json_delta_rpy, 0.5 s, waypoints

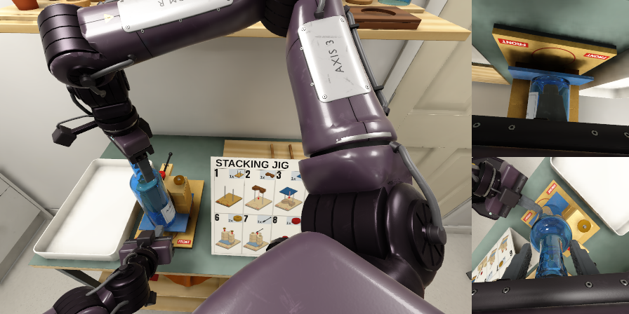R 481 -164 1139, 0 0 -100, 100 -7 0, 56. L 445 -125 936, 58 -57 -58, 69 72 0, 0. Base. Head -49 46. Camera 107 -60 1513, 45 -52 -72, -75 -66 0

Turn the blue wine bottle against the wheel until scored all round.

{"right": {"position": {"x": 1.3, "y": -0.3, "z": -0.2}, "rotation": {"roll": -0.1, "pitch": 0.0, "yaw": -59.6}}, "left": {"position": {"x": 3.9, "y": -1.5, "z": -0.2}, "rotation": {"roll": -0.2, "pitch": -0.1, "yaw": 0.2}}, "base": {"forward": 0.2, "left": -0.1, "turn_left": 0.0}}
